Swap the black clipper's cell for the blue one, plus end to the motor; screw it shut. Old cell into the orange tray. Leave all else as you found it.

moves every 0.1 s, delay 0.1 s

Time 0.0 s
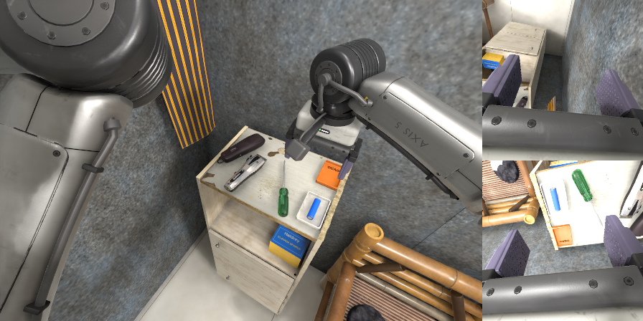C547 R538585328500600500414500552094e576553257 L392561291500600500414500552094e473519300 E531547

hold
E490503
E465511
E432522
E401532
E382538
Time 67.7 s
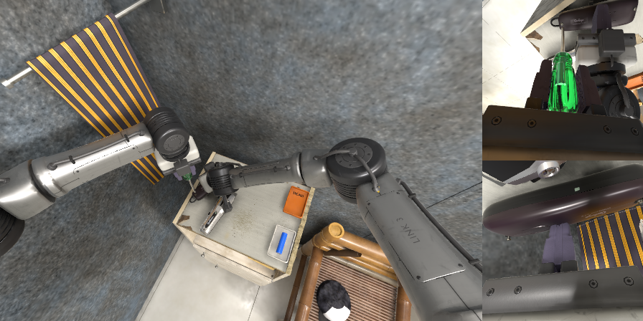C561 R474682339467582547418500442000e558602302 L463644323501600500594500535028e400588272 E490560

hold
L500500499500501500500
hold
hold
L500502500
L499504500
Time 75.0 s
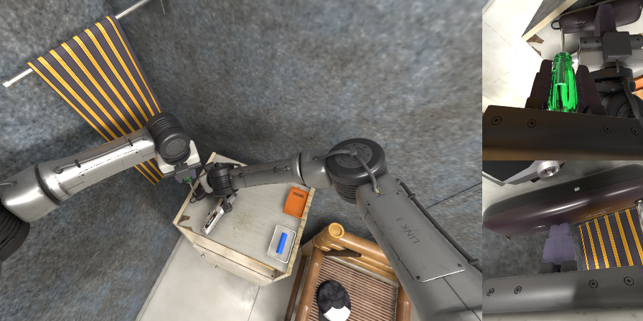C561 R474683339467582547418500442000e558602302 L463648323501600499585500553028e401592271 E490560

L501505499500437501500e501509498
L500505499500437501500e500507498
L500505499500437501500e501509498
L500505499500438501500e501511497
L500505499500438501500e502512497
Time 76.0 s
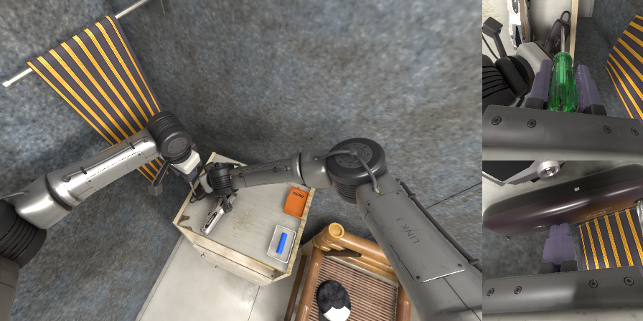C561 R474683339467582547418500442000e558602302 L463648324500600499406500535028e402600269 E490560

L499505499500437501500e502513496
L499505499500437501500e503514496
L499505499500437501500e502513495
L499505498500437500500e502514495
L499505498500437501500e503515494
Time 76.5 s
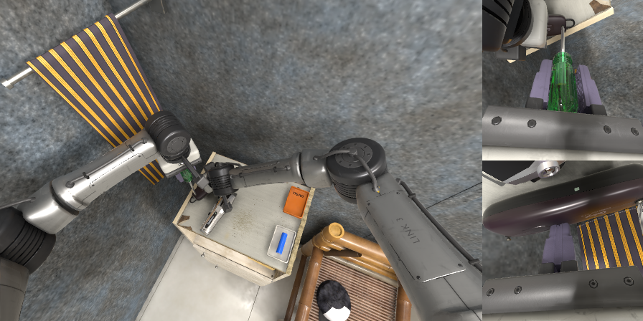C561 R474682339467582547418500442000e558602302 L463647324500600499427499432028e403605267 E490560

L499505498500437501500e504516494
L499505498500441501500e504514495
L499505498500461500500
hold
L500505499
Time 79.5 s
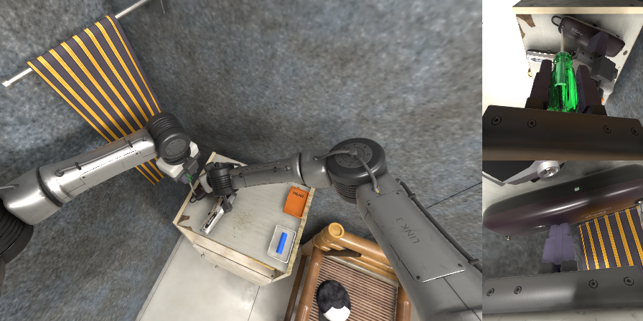C561 R474682339467582547418500442000e558602302 L463647323500600500571500570028e400592271 E490560

L499501500500553500500
L500503499500534500500
L500505499
L500505499500499500500
L500505499500489500500
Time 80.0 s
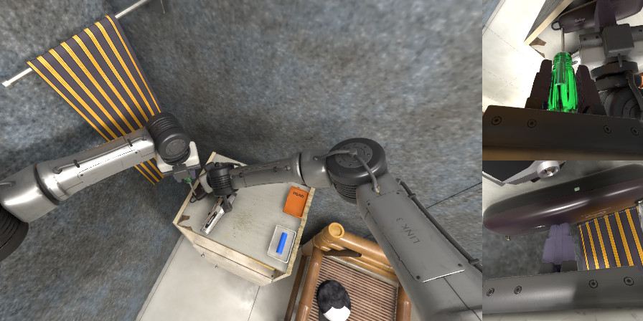C561 R474682339467582547418500442000e558602302 L463648323500600499596500528028e400590271 E490560

L500505499500469501500
L501505499500450501500
L500505499500440501500e501508498
L500505499500437501500e500506498
L500505499500437501500
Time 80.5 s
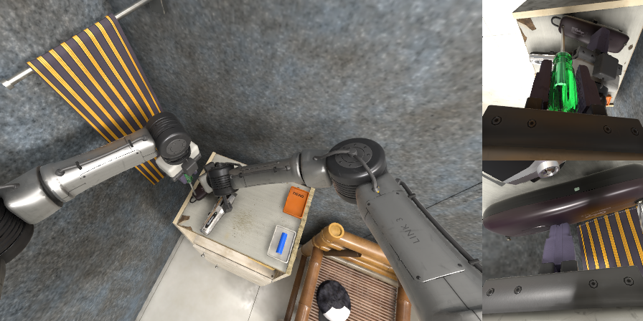C561 R474683339467582547418500442000e558602302 L463648323500600499545500589028e401593271 E490560

L500505499500437501500
L500505499500437501500
L500505500500437501500
L500505500500437501500e502509498
L500505499500437501500
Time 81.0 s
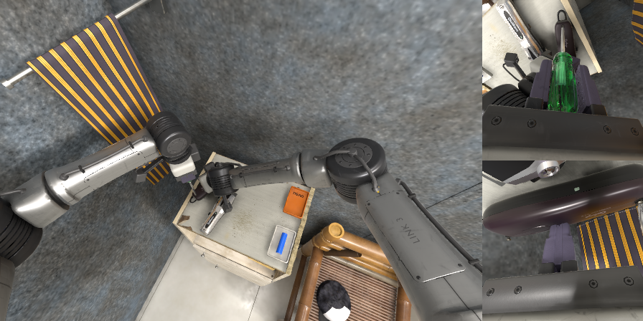C561 R474682339467582547418500442000e558602302 L463647323500600499439501579028e402597270 E490560

L499505499500437500500
L499505499500437500500
L499505499500437500500
L500505499500437501500e503511497
L499505499500437501500e503511497
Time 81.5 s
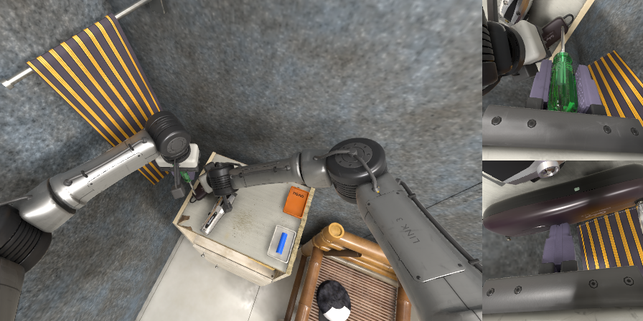C561 R474682339467582547418500442000e558602302 L463647324500600499402500480028e403603268 E490560

L499505499500437500500e502512496
L499505498500437500500
L499505498500437501500
L499505498500437501500
L499505498500441500500
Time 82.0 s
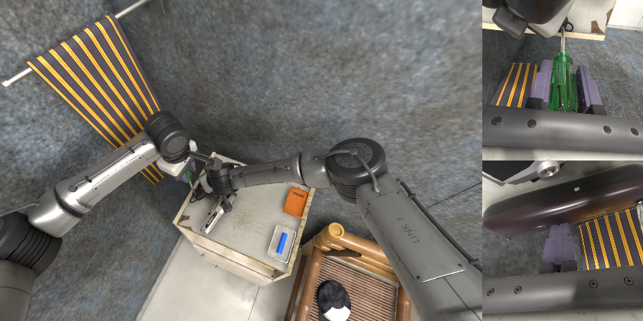C561 R474682339467582547418500442000e558602302 L463647324500600499485499401028e405609266 E490560

L500505498500462501500e502509496
L500505499500484501500
hold
hold
hold
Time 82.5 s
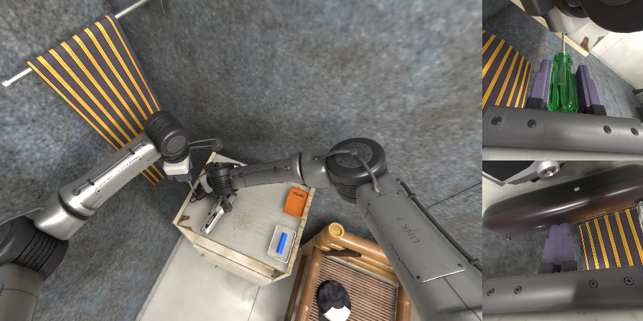C561 R474682339467582547418500442000e558602302 L463647324500600499508499400028e405611266 E490560

L500503498
L500500498501503500500
L500500499501522500500
L500500500500543500500
L501500500500554500500
L501500500500556500500e495486504
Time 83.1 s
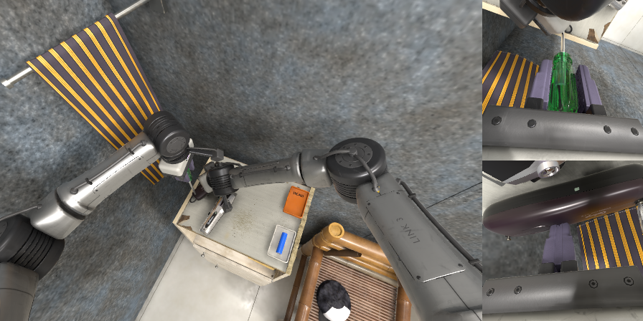C561 R474682339467582547418500442000e558602302 L463647323500600500449500414028e404608267 E490560

L501500500500557500500
L500500500500557500500
L501500499500557500500
L501499499500557500500
L501500499500557500500e497488503
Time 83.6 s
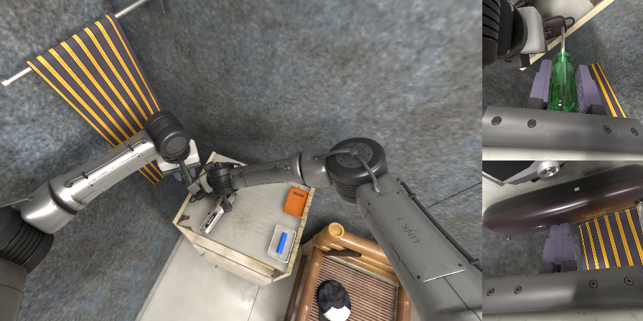C561 R474682339467582547418500442000e558602302 L463647323500600500401500490028e403602268 E490560

L500500499500556499500
L500500499500557500500
L501500499500557500500
L501500499500557500500
L500500499500556500500e499489503
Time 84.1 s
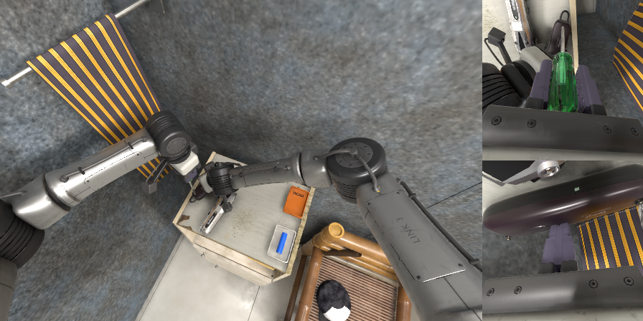C561 R474682339467582547418500442000e558602302 L463647323500600500440500580028e402597270 E490560

L500500498500556500500
L500500498500557500500
L500501499500557500500
L499500499500556500500
L499500499500556500500e498492501
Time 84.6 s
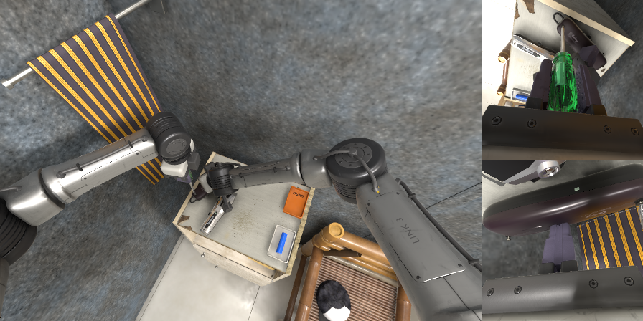C561 R474682339467582547418500442000e558602302 L463647323500600500537500593028e401594270 E490560

L499500499500557500500
L499500499500557500500
L499501499500553500500
L499503499500534500500e499494501
L500505499
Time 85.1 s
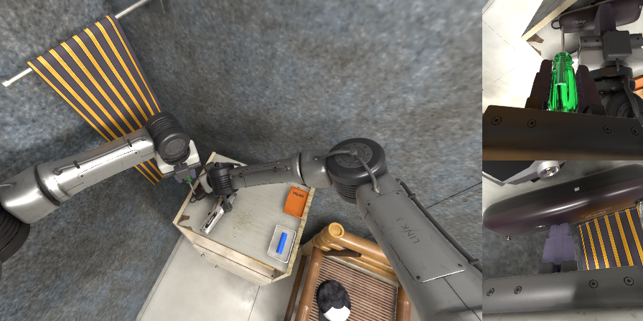C561 R474682339467582547418500442000e558602302 L463647323501600500596500528028e400590271 E490560

L500505499500498501500
L500505499500489501500
L500505499500470501500
L500505499500450501500
L500505499500439501500
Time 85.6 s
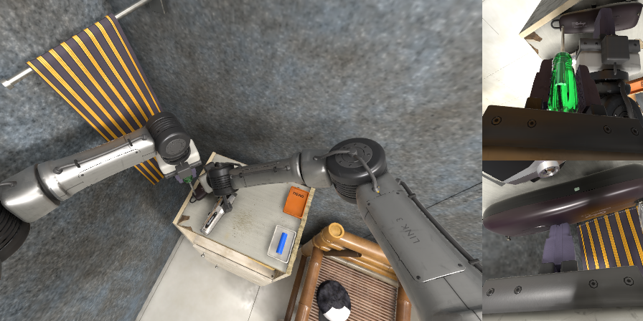C561 R474682339467582547418500442000e558602302 L463647323500600499571500570028e401591271 E490560

L500505499500437501500
L500505499500437501500e501508498
L500505499500437501500e501508498
L500505500500437501500e502510498
L500505500500437501500e502512497
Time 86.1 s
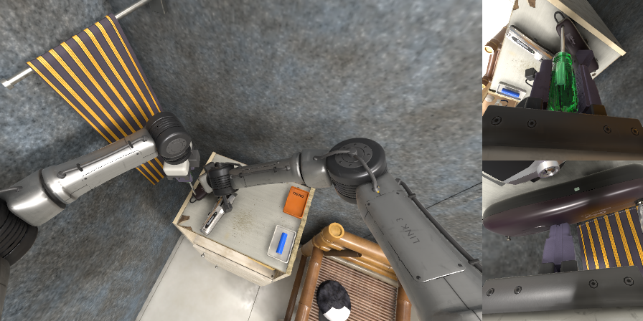C561 R474682339467582547418500442000e558602302 L463647323500600500479501598028e401595270 E490560

L500505499500437501500e502511497
L499505499500437501500e502511497
L499505499500437501500e502511497
L499505499500437500500e502512497
L499505499500437501500e502513496
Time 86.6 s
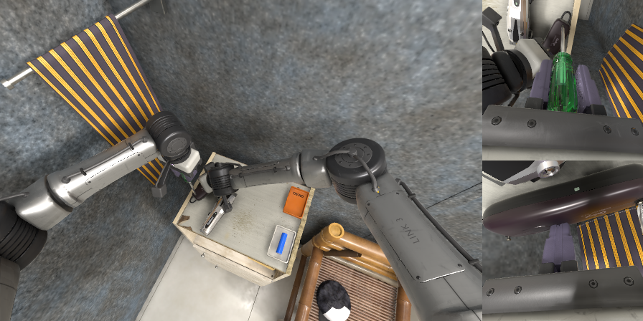C561 R474682339467582547418500442000e558602302 L463647324500600500403500524028e402600269 E490560

L499505499500438501500e503513496
L499505499500437501500e503513496
L499505499500437500500e503515495
L499505499500437500500e503515495
L499505498500437501500e503514495
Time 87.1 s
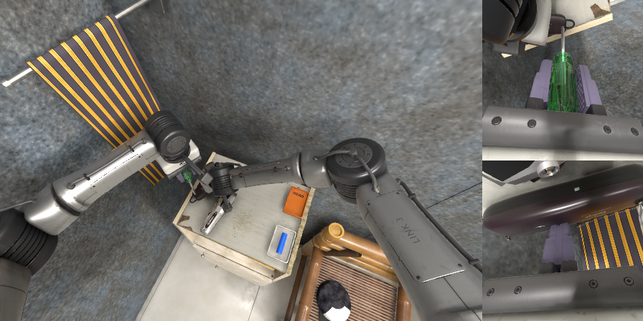C561 R474682339467582547418500442000e558602302 L463647324500600499435500424028e404606267 E490560

L499505498500437501500e504515495
L499505498500441501500e504515494
L500505498500461501500e503510496
hold
hold
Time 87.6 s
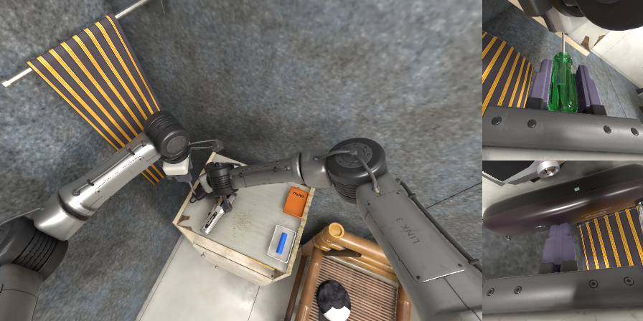C561 R474682339467582547418500442000e558602302 L463647323500600499507499400028e405611266 E490560

hold
L500503499
L500500499501502500500
L500500499501522500500
L500500500500543500500
L500500500500554500500
L500500500500556500500
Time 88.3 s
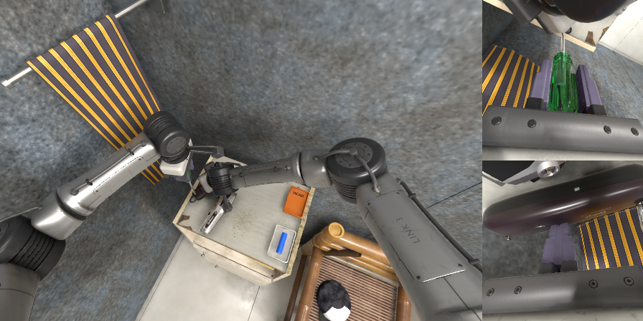C561 R474682339467582547418500442000e558602302 L463647323500600499467500406028e404608267 E490560

L501500500500557500500e496486504
L501500500500557500500
L501500499500556500500
L501500499500556500500
L501500499500557500500
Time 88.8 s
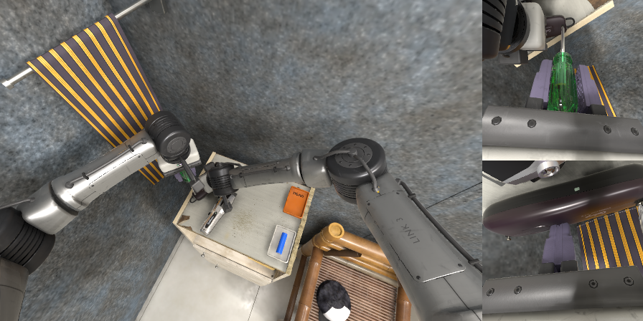C561 R474682339467582547418500442000e558602302 L463647323500600500402500479028e403602268 E490560

L501500499500557500500e497488503
L500500499500557500500
L500500499499557500500
L500500499500557500500
L501500498500556500500
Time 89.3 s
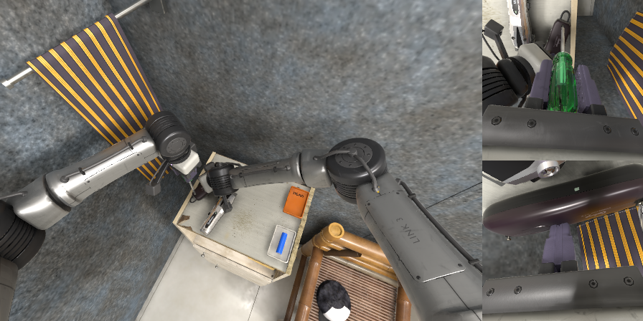C561 R474682339467582547418500442000e558602302 L463647323500600500440500580028e401598270 E490560

L500500498500556500500e498490502
L500500498500557500500
L500500499500557500500
L500500499500557500500
L499500499500556500500
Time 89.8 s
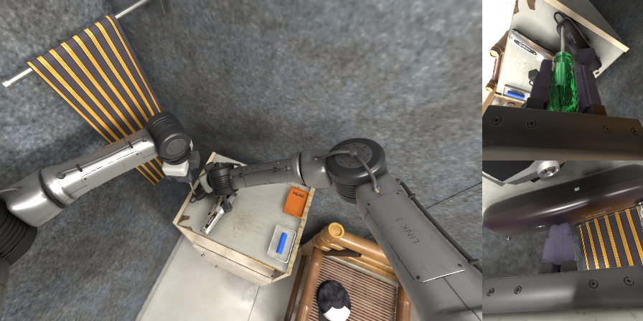C561 R474682339467582547418500442000e558602302 L463647323500600500528500596028e401594270 E490560

L499500499500556500500e498492501
L499500499500557500500
L499500499500553500500
L499503499500534500500
L500506499
